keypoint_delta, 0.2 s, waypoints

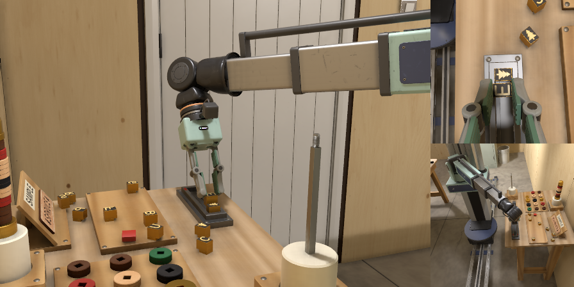R -9 302 860, 18 84 -51, -94 0 -34, 21. Base. Camera 1140, 0 24 97, 100 0 0

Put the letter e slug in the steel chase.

R497508498480501494520501508 B499500500
